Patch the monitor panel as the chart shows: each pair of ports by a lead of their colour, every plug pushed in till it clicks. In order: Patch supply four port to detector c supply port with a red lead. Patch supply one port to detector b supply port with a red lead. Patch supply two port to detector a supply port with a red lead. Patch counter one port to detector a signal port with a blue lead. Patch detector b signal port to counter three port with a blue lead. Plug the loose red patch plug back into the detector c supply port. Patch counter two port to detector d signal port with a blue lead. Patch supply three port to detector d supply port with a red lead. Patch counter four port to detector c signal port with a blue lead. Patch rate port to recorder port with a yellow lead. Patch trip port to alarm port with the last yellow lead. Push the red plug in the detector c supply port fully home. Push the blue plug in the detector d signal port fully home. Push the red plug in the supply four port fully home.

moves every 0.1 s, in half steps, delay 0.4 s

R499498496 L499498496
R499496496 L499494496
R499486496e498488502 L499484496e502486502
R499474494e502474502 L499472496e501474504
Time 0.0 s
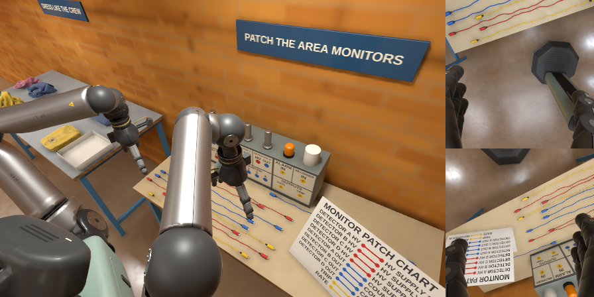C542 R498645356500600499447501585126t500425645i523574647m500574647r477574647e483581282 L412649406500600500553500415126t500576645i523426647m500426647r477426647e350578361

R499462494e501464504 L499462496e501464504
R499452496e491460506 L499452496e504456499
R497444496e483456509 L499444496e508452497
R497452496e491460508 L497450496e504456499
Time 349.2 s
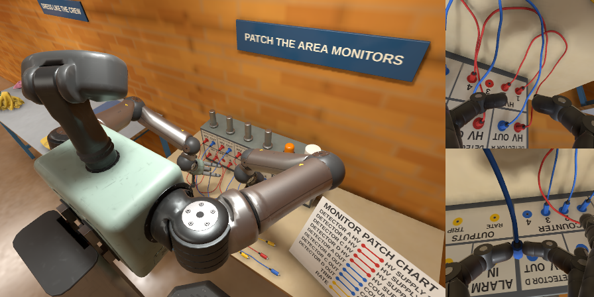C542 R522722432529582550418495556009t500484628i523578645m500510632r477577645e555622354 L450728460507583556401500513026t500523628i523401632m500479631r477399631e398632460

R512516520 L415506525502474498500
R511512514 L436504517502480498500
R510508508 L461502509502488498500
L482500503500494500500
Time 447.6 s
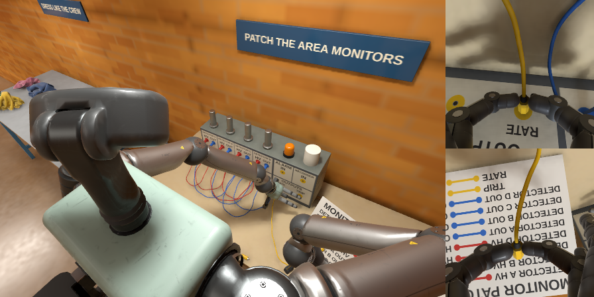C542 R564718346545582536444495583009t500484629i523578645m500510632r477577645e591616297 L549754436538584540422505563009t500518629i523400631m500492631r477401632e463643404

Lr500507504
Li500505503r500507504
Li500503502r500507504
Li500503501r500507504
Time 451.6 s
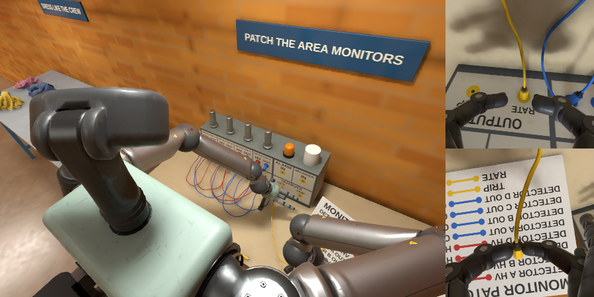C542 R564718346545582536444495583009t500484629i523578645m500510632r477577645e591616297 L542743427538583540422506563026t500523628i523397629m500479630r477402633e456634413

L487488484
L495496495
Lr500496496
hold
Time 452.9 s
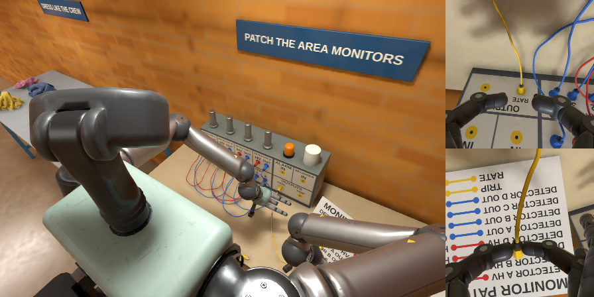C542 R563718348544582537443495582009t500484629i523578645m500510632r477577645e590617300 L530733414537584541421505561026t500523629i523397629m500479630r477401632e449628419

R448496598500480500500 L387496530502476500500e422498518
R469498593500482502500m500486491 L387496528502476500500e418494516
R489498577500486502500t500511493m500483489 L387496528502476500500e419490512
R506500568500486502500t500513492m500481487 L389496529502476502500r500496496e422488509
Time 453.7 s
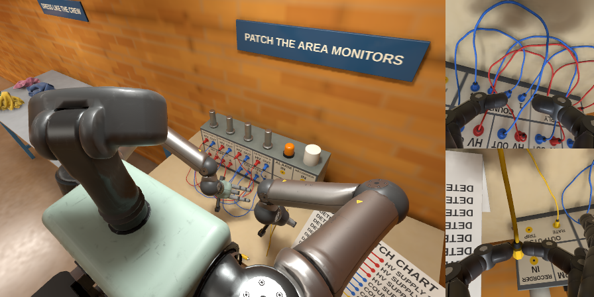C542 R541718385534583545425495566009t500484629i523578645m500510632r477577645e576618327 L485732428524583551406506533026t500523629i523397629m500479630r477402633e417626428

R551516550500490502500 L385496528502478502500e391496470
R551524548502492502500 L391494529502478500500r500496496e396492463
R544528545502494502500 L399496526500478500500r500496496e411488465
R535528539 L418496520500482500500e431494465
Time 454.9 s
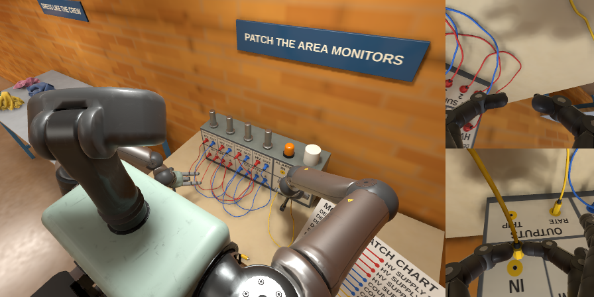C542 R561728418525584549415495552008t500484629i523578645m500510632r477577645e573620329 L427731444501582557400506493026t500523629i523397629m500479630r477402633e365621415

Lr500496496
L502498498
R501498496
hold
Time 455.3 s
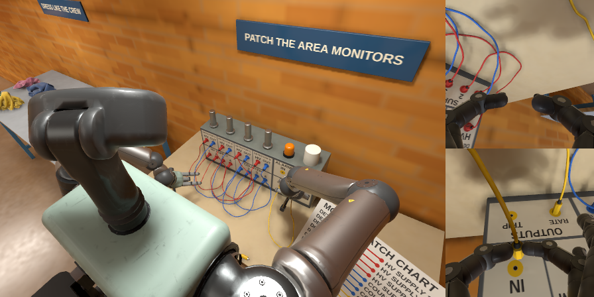C542 R561728417525583549415494552008t500484629i523576646m500510632r477576646e574621329 L428731444501582557400506493026t500523629i523397629m500479630r477402633e365621415

Rt500508495i500501499 Lr500496496
hold
R502498498
R509494505498500500500
R518488509496498501500
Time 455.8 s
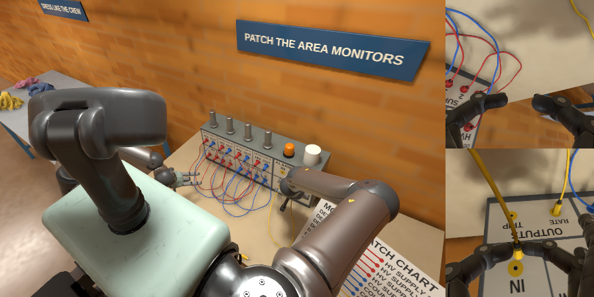C542 R561728417525583549415494552008t500484629i523576646m500510632r477577646e574620329 L428731444501582557400506493026t500523629i523397629m500479630r477402634e365621415

R520486513 Lr500496496
R521490515498500502500
R517494515498500502500 L501498496
R512496512
R505498505 Lr500496497
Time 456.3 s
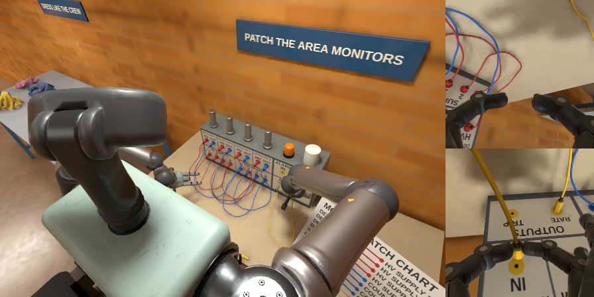C542 R563727419524584548415495552009t500484629i523577645m500510632r477577646e573620329 L428731444501582557400506493026t500523629i523397629m500479630r477403634e365621415

hold
hold
Lr500496496
hold
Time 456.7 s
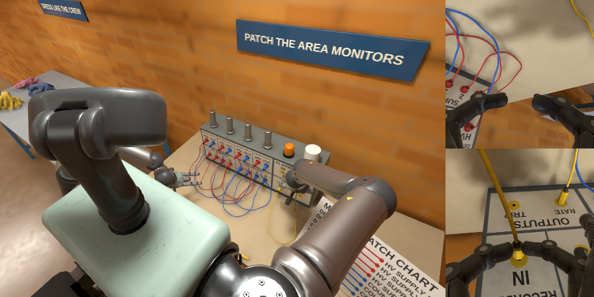C542 R567726422523585547414495551009t500484629i523577645m500510632r477577646e572620330 L428731444501582557400506493026t500523629i523397629m500479630r477403634e365621415

R504498499 Lr500496497
R507498503 Lr500498498
R507498505 Lr500496496
R505496505 Lr500498498
R507496507e490498512
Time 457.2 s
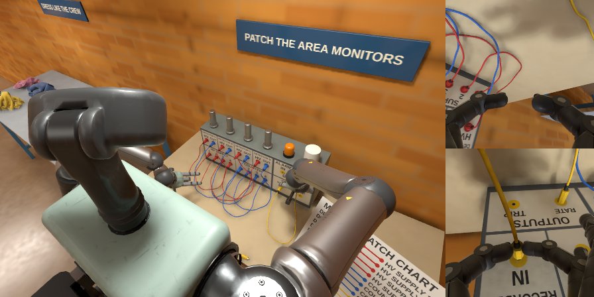C542 R567726423523585547414495551009t500484629i523577645m500510632r477577646e572620331 L428731444501582557400506493026t500523629i523397629m500479630r477401632e365621415

R507496507t500510494m500484490
R507496505t500512493m500482488
Rt500513492m500479486
Rt500515490m500477483
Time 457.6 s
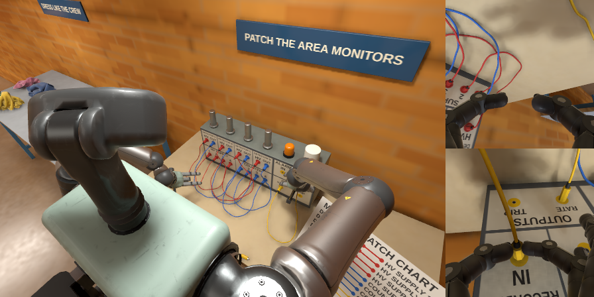C542 R568726424523585547414495551009t500484629i523577645m500510632r477577646e572620331 L428731444501582557400506493026t500523629i523397629m500479630r477398629e365621415

Rt500516489m500475481
Rt500513492m500479486
R502496500t500505497m500492496
R501498496t500499500m500500501
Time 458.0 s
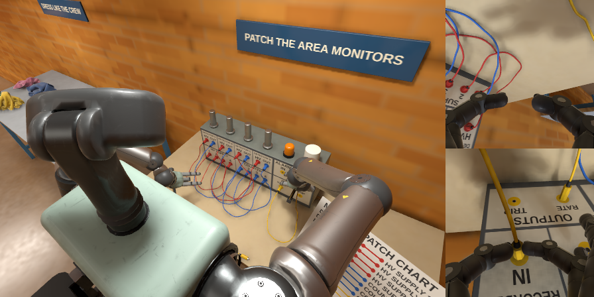C542 R568726424523585547414495551009t500484629i523577645m500510632r477577646e571619332 L428731444501582558400506493026t500523629i523397629m500479630r477397629e365621415

Rm500501500
R499498496t500499500
R497498492500502500500t500498500m500501500
R492500491500504500500t500496500i500502499m500503500r500502499
R490502492t500494500i500509495m500509499r500510495
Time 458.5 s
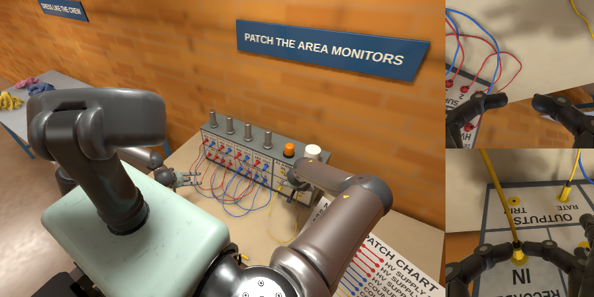C542 R568726424523585547414495551009t500483629i523577645m500510632r477577646e571619332 L428731444501582557400506493026t500523629i523397629m500479630r477397629e365621416

R490500492500502500500t500496500i500514493m500507498r500514492
Rt500499500i500518489m500505499r500514492
Rt500501500i500514491r500513491
Rt500502500i500510492r500512491
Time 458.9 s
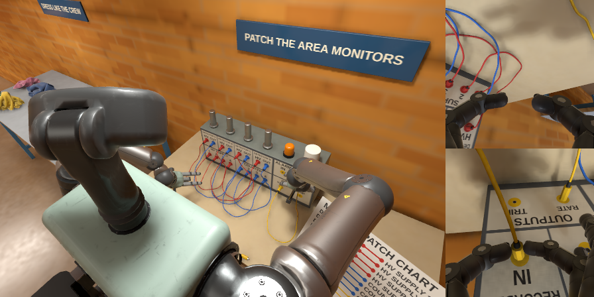C542 R568726424524585547415495553013t500481628i523578645m500512632r477577646e571619332 L428731444501582557400506493026t500523629i523397629m500479630r477397629e365621415

Ri500507495r500509493
Rt500503501i500505496m500498500r500506495
R501498496t500505501m500495500
R503500495m500495500
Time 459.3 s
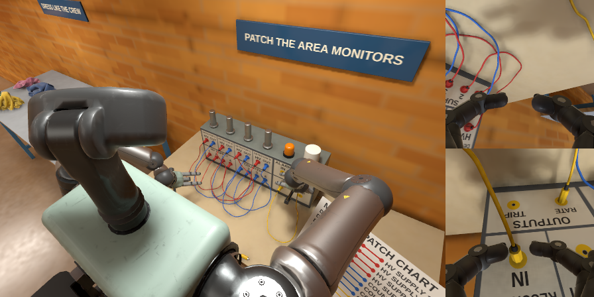C542 R566726423525585546416495554023t500478628i523595635m500519631r477593637e571620332 L428731444501582557400506493026t500523629i523397629m500479630r477397629e365621415

Rt500504500m500495500
R503498495t500504500m500495500
Rm500495500
Rt500504500m500495500
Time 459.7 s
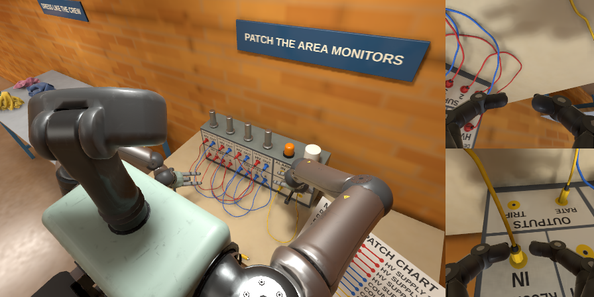C542 R567727423525585546416495554018t500481629i523602630m500517631r477602630e571620332 L428731444501582557400506493026t500523629i523397629m500479630r477397629e365621415

R500498498t500500499m500499499
Rt500502497i500501499m500496497r500498502
Rt500503496i500498502m500493495r500494505
Rt500504496i500494505m500492495
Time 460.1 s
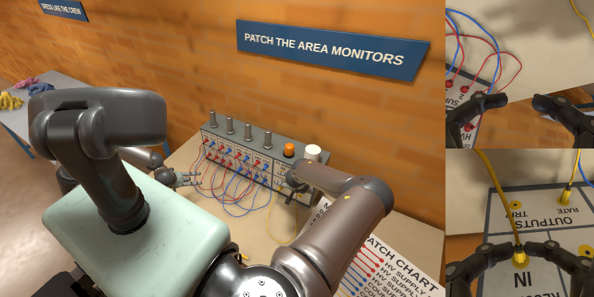C542 R567727422525585546416495554009t500485630i523600631m500511631r477602629e572620331 L428731444501582557400506493026t500523629i523397629m500479630r477397629e365621415

Rt500504498i500493505m500494497r500494505
Rt500507497i500494504m500490495r500494505
Rt500508496i500496503m500488494r500493505
Rt500509495i500493504m500488493r500493505
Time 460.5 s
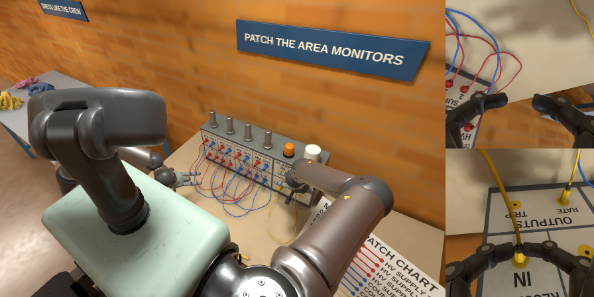C542 R567727423525585546416495554006t500486629i523600632m500509630r477601631e572620331 L428731444501582557400506493026t500523629i523397629m500479630r477397629e365621415

Ri500493504m500487492
R500496500t500510495r500495503
R499492504i500494503
R502492510t500511494i500494503m500485491
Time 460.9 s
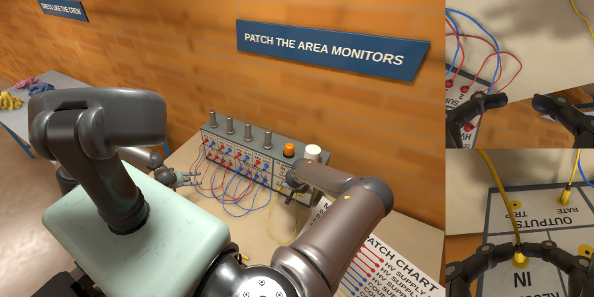C542 R567727423525585546416495554005t500486629i523592637m500509630r477593637e572620331 L428731444501582557400506493026t500523629i523397629m500479630r477397629e365621415

R506494513t500512492i500494503m500482488r500497502
R509496515t500514491i500495502m500480486r500496502
R511494516t500516490m500477484r500497501
R511496518t500517488m500475481
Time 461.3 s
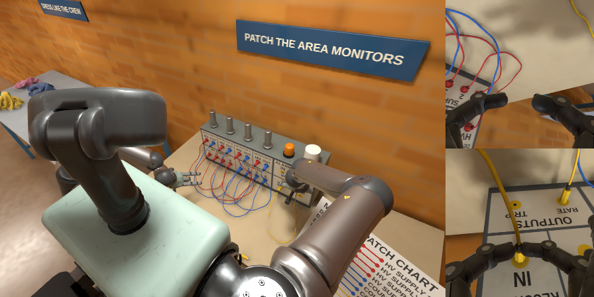C542 R567726423525585546416495554005t500486629i523585642m500509630r477587641e571620332 L428731444501582558400506493026t500523629i523397629m500479630r477397629e365621415

R511496518t500519487m500473478r500498501
Rr500496502
R511494518
R511496518
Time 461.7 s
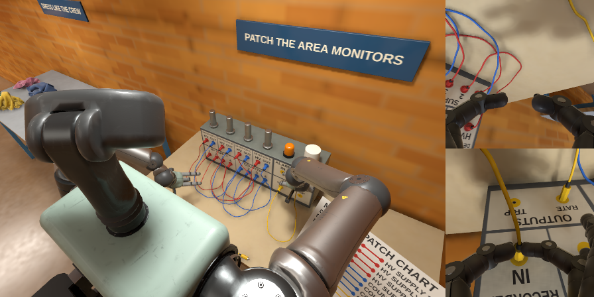C542 R567726424525585546416495554005t500486629i523579645m500509630r477583643e570620332 L428731444501582558400506493026t500523629i523397629m500479630r477397629e366621415

hold
R511496516t500516490m500477484r500499500
R505496507t500506497m500490495
R499498496t500499500m500499500r500501500
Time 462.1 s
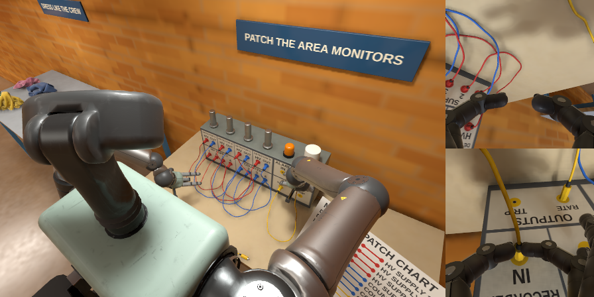C542 R568726424524586546416496554005t500486629i523577645m500509630r477579645e570620333 L428731443501582558400506493026t500523629i523397629m500479630r477397629e366621416

R497500494m500501500
R497500494t500499500
R494498491t500499500m500502501 L499496494500498500500
R490498490t500497500m500504501
R492498491t500493499i500507497m500508500r500506496 L499496496
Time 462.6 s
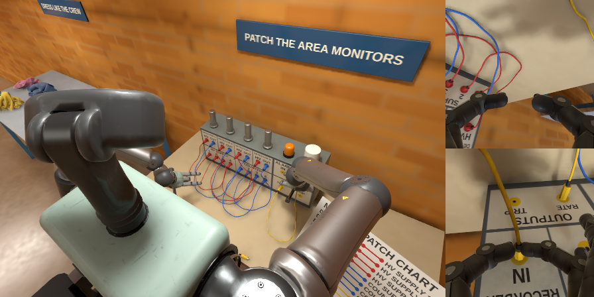C542 R568726424525585546416495554005t500486629i523577645m500508630r477578645e571620332 L428731444501582557400506493026t500523629i523397629m500479630r477397629e366621416

Rt500495499i500513493m500508500r500514491 L500498498
Rt500497500i500514492m500506500r500517489
Ri500513491r500515490
R499498496t500501500i500511492r500511492
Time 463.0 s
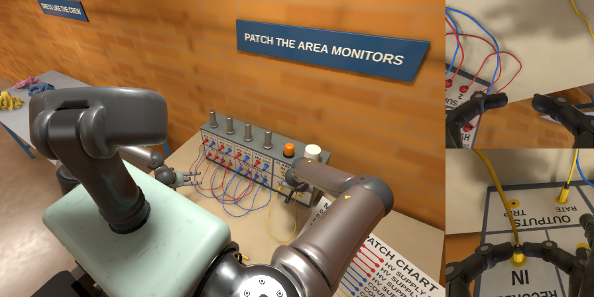C542 R567726423525585546416495554007t500484629i523577645m500509630r477579645e572620331 L428731444500582557400506492026t500523629i523397629m500479630r477397629e366621416

R494486487t500498500i500508494m500504500e500488502 L501500496
R486470478r500504497 L503504491
R475458462i500504498r500502498 L502508489
R467452449i500503498 L504510487500498498500
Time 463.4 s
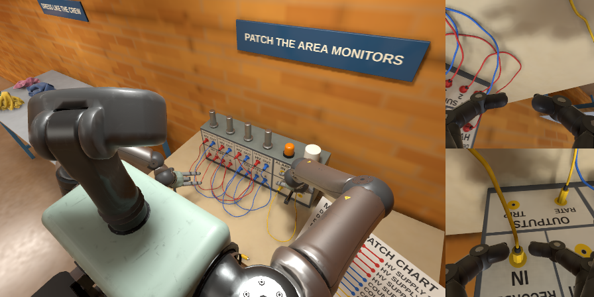C542 R566726423525585546416495554021t500479629i523591637m500517630r477595635e572620331 L428731444500582557400506492026t500523629i523397629m500479630r477397629e366621416

R463450437500502500500i500503498 L505512485
R461456428500506500500e518472477 L507516483502498498500
R468482412502512500500e516486475 L509520480502496498500
R478512398502520502500e520508472 L509522480502496498500
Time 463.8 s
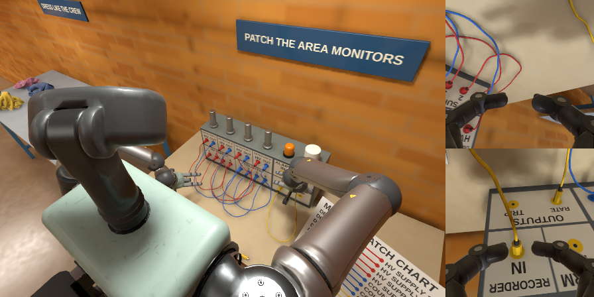C542 R563721418525585547416495554025t500478629i523600631m500521630r477602630e574615329 L428732443500582557400506492026t500523629i523397629m500479630r477397629e367622416

R488538386502526502500e519530470 L512524478501496496500
R495550387504530501500e512544474 L512526474499496496500
R495554387506530499500e508550478 L512524476499496496500
R494556385504530499500e504556479 L508524478502496498500
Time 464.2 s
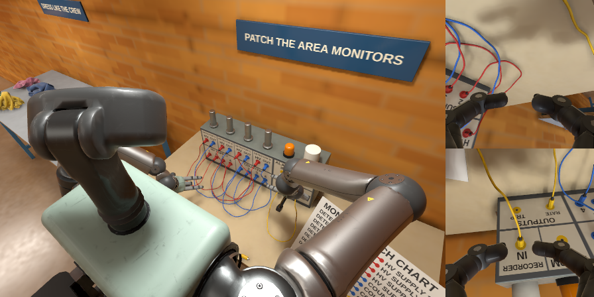C542 R555713403527585546418495557026t500477629i523603629m500521630r477602629e579610323 L430736440500582558401507490026t500523629i523397629m500479630r477397629e370624417

R493554388504530499500e501562480 L507520481502498498500
R495554387504530499500e496566476 L507518481500498498500
R496552393504528499500e493568473 L506514487500498498500
R495546403504526499500e489570471 L504510489502498498500
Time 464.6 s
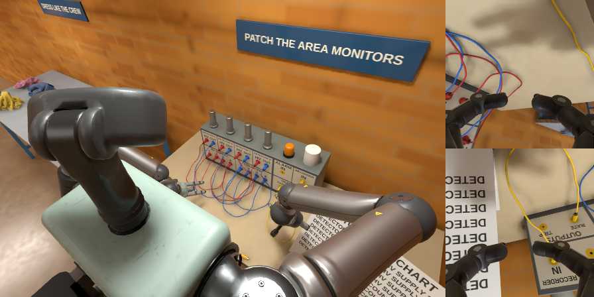C542 R554722379535583543432492573027t500477629i523603629m500521630r477602629e583618316 L432742435501582557401510487026t500523629i523397629m500479630r477397629e374629419

R497536423504520497500e488562476 L502508489
R497524446502514498500e491546481 L503506491
R499512474e494524491
Re498508498
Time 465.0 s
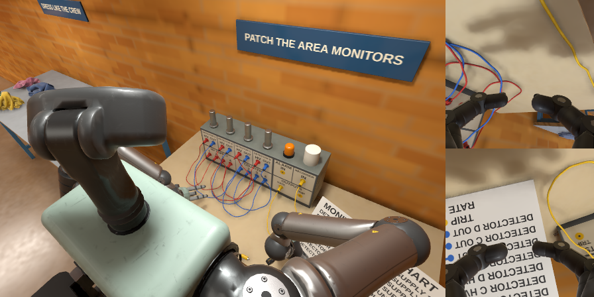C542 R552734355544582537449489586027t500477629i523603629m500521630r477602629e583632310 L434746432501582558402512485026t500523629i523397629m500479630r477397629e378632419

R500500498
hold
hold
hold
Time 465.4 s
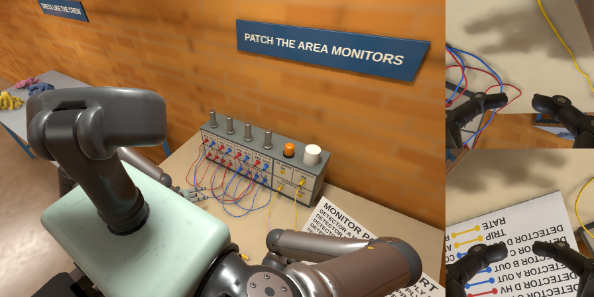C542 R552740343548581533459488590027t500477629i523603629m500521630r477602629e581642306 L434748431501581558402512484026t500523629i523397629m500479630r477397629e379633419

B499502500
B496510500
B492523500
B489535500
B485546500
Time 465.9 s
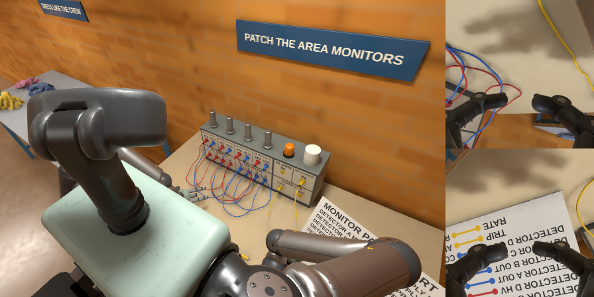C542 R552740343548581533459488590027t500477629i523603629m500521630r477602629e581642306 L434748431501581558402512484026t500523629i523397629m500479630r477397629e379633419

B482552500
B480558500
B480559500
B481557500
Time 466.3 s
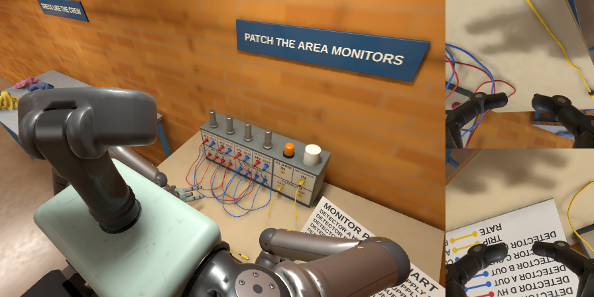C542 R545740345548581533459488590027t500477629i523603629m500521630r477602629e572642308 L427747433500581559402512484026t500523629i523397629m500479630r477397629e370633422

B482553500
B484547500
B487537500
B491526500
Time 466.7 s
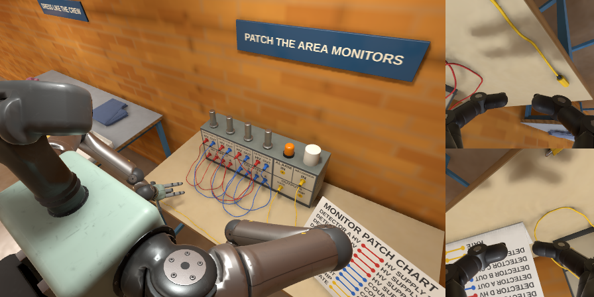C542 R518740354548581533459488590027t500477629i523603629m500521630r477602629e547642316 L400748441501581558402512484026t500523629i523397629m500479630r477397629e346633430

B496513500
hold
hold
hold
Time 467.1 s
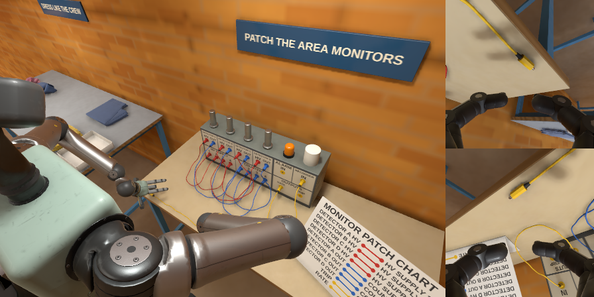C542 R497740360549581533459488590027t500477629i523603629m500521630r477602629e527642322 L380748448501581558402512484026t500523629i523397629m500479630r477397629e325633436

hold
hold
hold
hold
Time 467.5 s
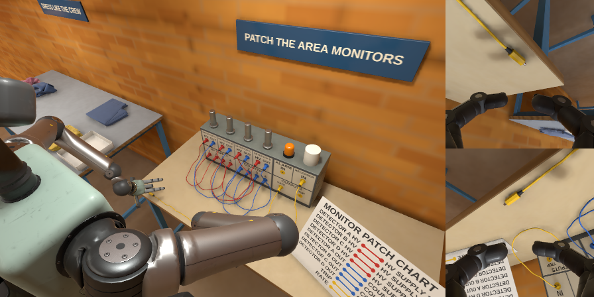C542 R495740361548581533459488590027t500477629i523603629m500521630r477602629e524642323 L377748448501581558402512484026t500523629i523397629m500479630r477397629e322634437

hold
hold
hold
R500502500500508500500e493512507 L500498498500494500500
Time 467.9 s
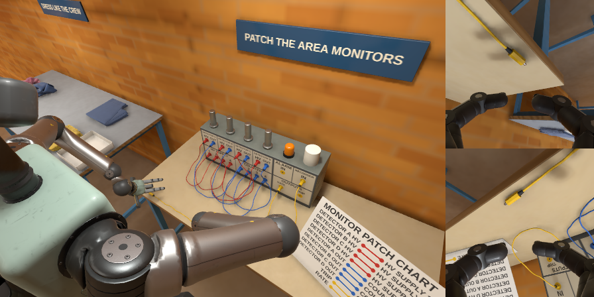C542 R495740361548581533459488590027t500477629i523603629m500521630r477602629e523642323 L377748449501581558402512484026t500523629i523397629m500479630r477397629e322633437

R501506504500516500500e480516528 L500498500500488500500
R506512509500526500500e464484583 L503496504500482500500
R512514512500534500500e455466603 L505496507500476500500
R517516517500540500500e455476581 L506498511500470500500
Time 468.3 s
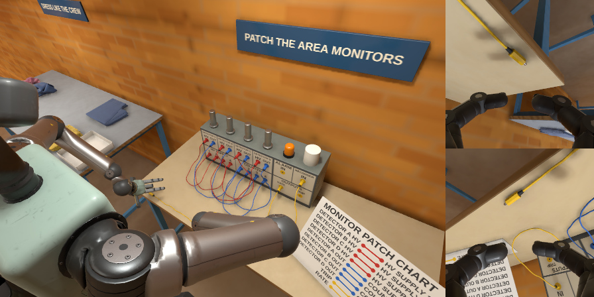C542 R495740361548581533459488590027t500477629i523603629m500521630r477602629e523642323 L377748449501581558402512484026t500523629i523397629m500479630r477397629e322633437

R515522516500544500500e461494556 L506500511500466502500
R514528512500546500500e465510534 L508508509500466502500
R514534510500546500500e471522519 L510520508502466502500e551564479
R512540508500542500500e473528511 L508530509502470502500
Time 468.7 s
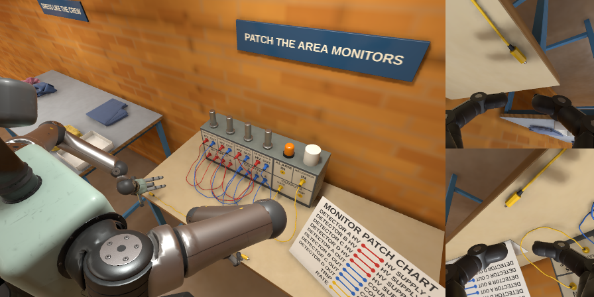C542 R497742363553581524475488596027t500477629i523603629m500521630r477602629e517641337 L378747450494581558405513472026t500523629i523397629m500479630r477397629e322640435

R510544508500540500500e471532509 L507538507500474502500
R505536505500532500500 L507532507500484500500
R503526504500522502500 L505524503500490500500
R502512502500510502500 L502512502500494500500
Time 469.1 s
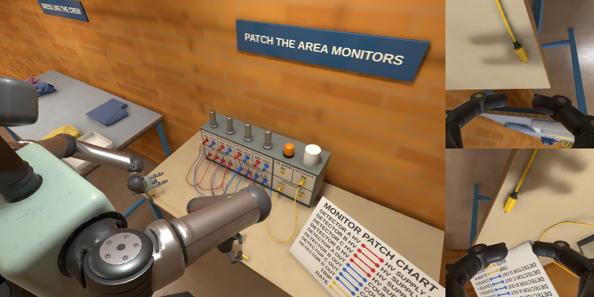C542 R500749366558581505509488599027t500477629i523603629m500521630r477602629e509642345 L379749453480581555415513450026t500523629i523397629m500479630r477397629e330653431

hold
hold
hold
hold
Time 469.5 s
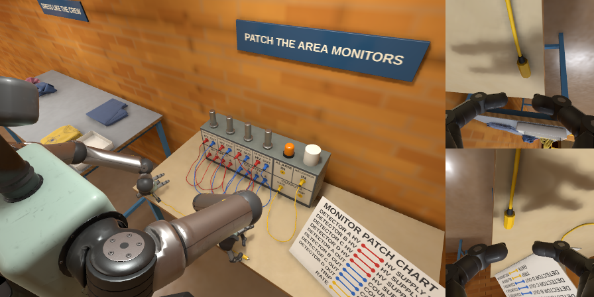C542 R501757368558581490532488594027t500477629i523603629m500521630r477602629e504648347 L380757454472581551423512438026t500523629i523397629m500479630r477397629e337659429

hold
hold
R500500498
hold
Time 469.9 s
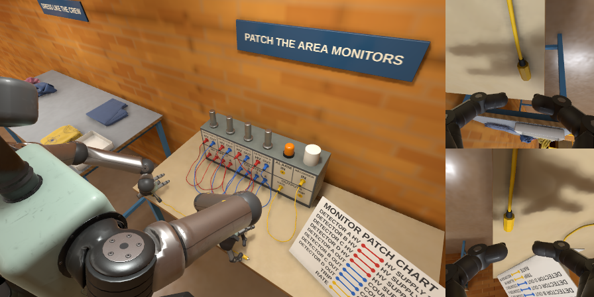C542 R502757368557581490534488593027t500477629i523603629m500521630r477602629e504648347 L381757455471581550423512437026t500523629i523397629m500479630r477397629e337659428

R500498498 L499498496
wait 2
R497512496502496500500 L506510497500500502500
R495524493502492498500 L511522496499500504500
R495530493500492498500 L513526496496500503500
R495528497500494500500 L511526496
R495526497 L506526497
